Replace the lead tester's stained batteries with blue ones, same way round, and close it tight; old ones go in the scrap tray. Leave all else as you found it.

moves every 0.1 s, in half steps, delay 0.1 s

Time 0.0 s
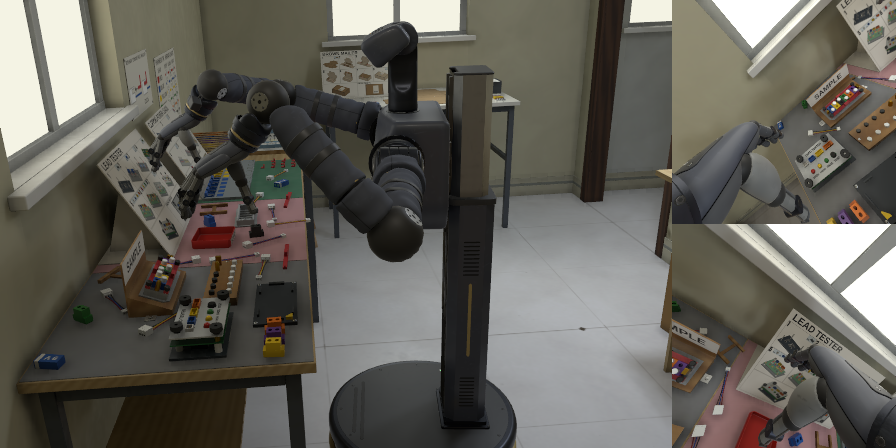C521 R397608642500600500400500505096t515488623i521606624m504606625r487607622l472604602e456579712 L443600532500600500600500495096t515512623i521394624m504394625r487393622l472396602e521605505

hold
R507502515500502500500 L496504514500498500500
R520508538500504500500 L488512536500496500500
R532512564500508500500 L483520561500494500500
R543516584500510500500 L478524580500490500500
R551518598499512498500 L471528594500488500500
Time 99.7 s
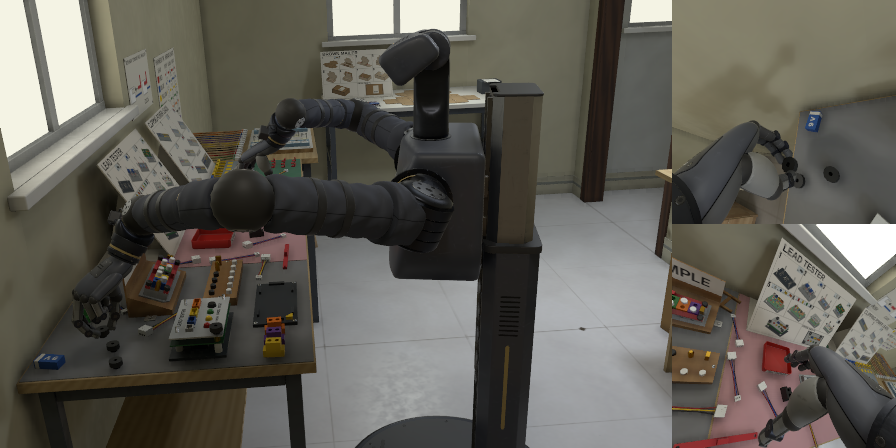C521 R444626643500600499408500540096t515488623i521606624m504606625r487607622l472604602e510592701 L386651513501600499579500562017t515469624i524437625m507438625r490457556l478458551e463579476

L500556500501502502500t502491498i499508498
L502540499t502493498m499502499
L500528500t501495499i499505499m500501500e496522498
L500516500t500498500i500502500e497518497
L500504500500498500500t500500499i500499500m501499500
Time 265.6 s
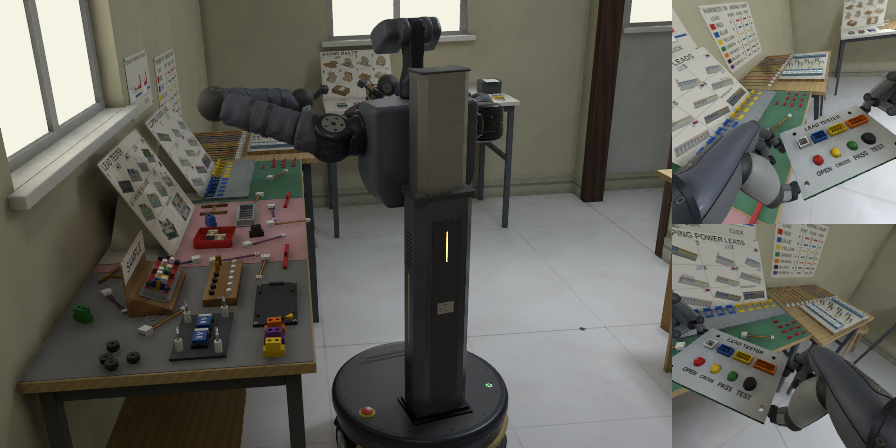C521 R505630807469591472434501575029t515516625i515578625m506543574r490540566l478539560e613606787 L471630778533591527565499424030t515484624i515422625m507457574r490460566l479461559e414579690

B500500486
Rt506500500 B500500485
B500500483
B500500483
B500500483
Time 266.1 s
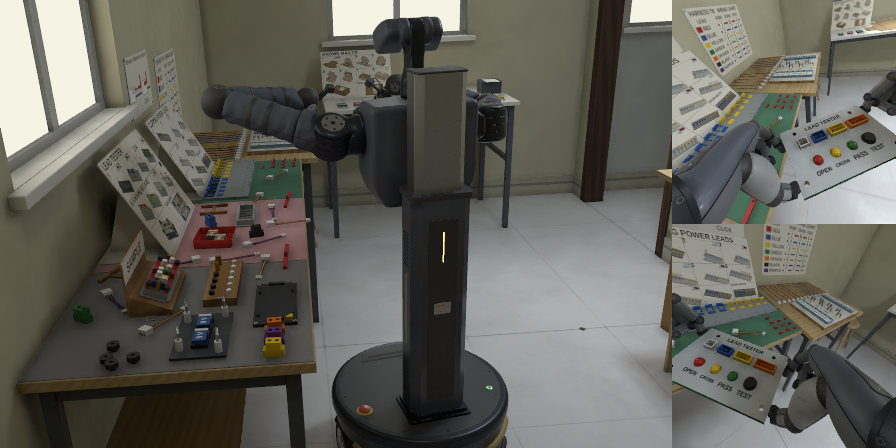C521 R512630809468591474438501579029t515516624i515578625m506543574r490540566l478539560e620606784 L477630782534591525560499420030t515484625i515422625m507457574r490460566l479461559e415579697

Lt506500500 B500500483
B500500483
Rt506500501 B500500484
Rt507500501 B500500485
B500500485
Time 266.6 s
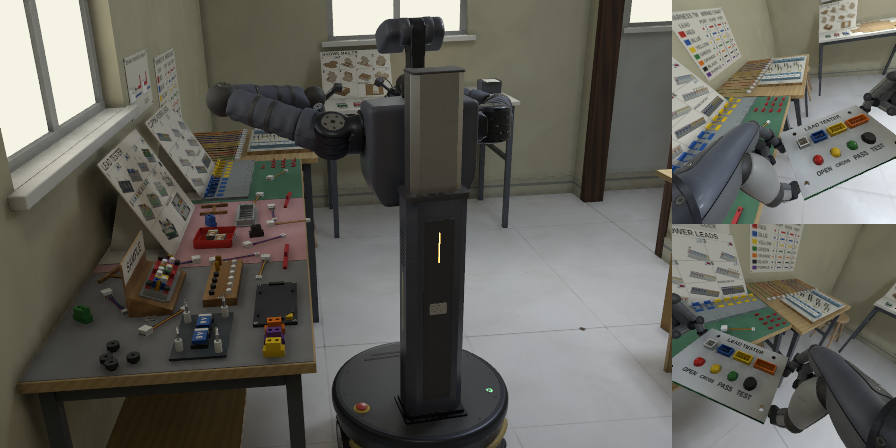C521 R521630811466591476444501583029t515516624i515578625m506543574r490540566l478539560e627606779 L485630787536591522555499416030t515484625i515422625m507457574r490460566l479461559e417579706

Lt506501499 B500500486
B500500488
Rt506501500 B500500490
B500500492
Lt506500501 B500500494
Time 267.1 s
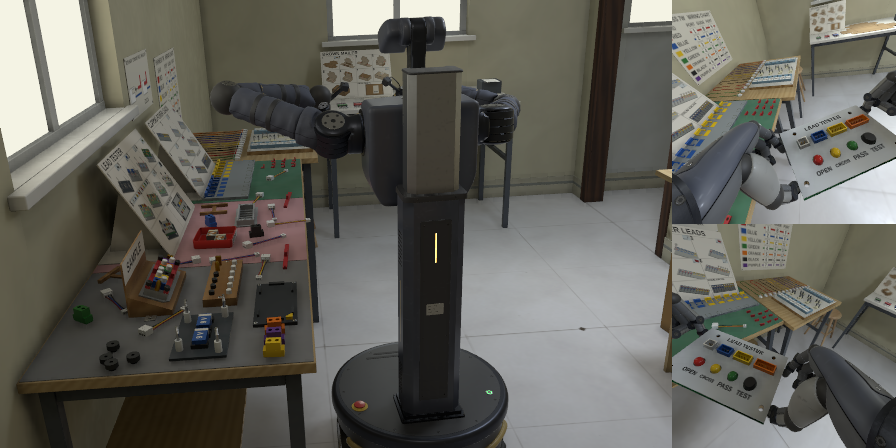C521 R528630813465591478448501585030t515516625i515578625m506543574r490540566l478539560e632606775 L490630790537591521551499414030t515484624i515422625m507457574r490460566l479461559e419579713

B500500496
hold
B500500496
B500500489
B500500485
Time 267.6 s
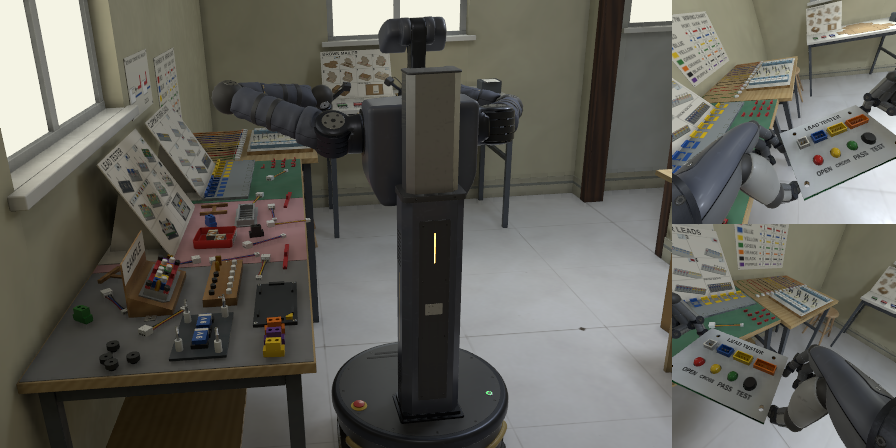C521 R530630813464591478449501586029t515516624i515578625m506543574r490540566l478539560e633606774 L492630791537591520549499413030t515484624i515422625m507457574r490460566l479461559e420579715

Ri502500500 B500500490
hold
Rt505501500
Ri501499500
hold
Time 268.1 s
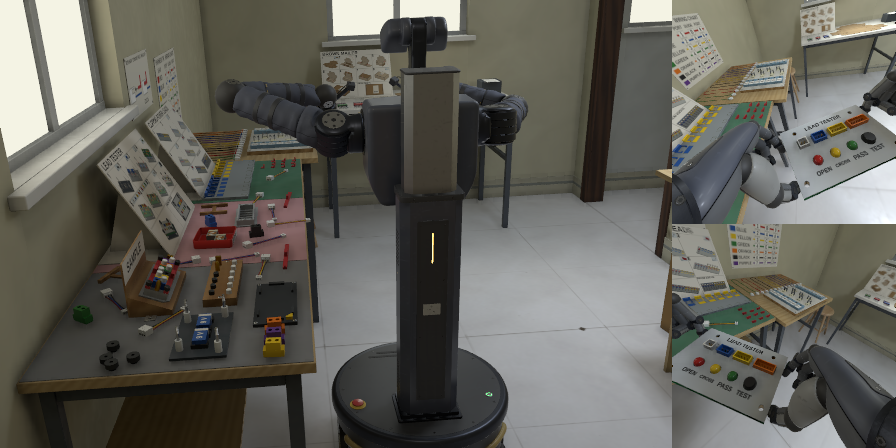C521 R534630814464591479452501588029t515516624i516578625m506543574r490540566l478539560e636606771 L496630793538591519547499412030t515484624i515422625m507457574r490460566l479461559e421579719

hold
Rt505500500
Ri500499500 Lt505500501 B499500500
Li501499500 B497500500
B495500500
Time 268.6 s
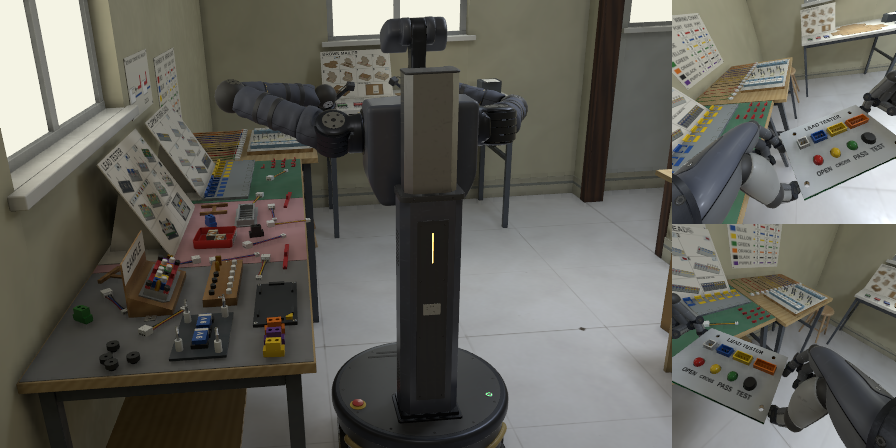C521 R534630813464591479452501588029t515516624i515578625m506543574r490540566l478539560e636606771 L496630793538591519547499412030t515484624i515422625m507457574r490460566l479461559e421579718

B494500500
Lt505501500 B493500500
Li501500500 B492500500
Lt505501499 B492500500
B491500500
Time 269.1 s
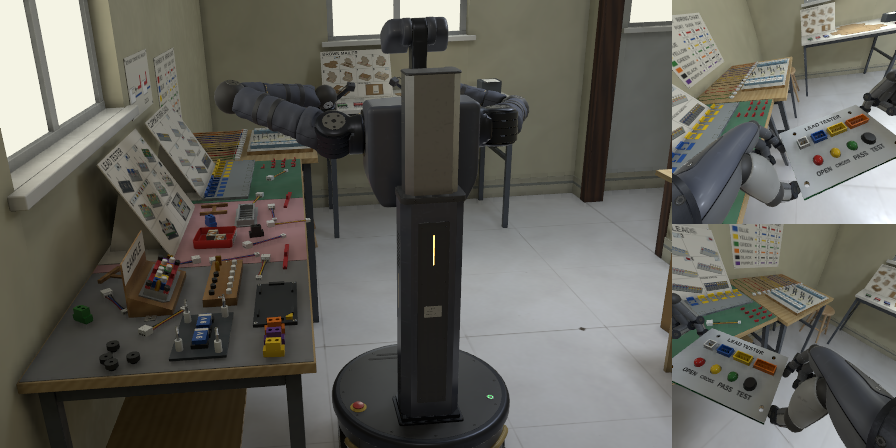C521 R534630810464591479452501588029t515516624i515577625m506543574r490540566l478539560e637606768 L496631789538591519547499412030t515484625i515422625m507457574r490460566l479461559e421579715

B490500499
B490500499
Ri501500501 B490500500
B490500500
Rt505501501 B490500500
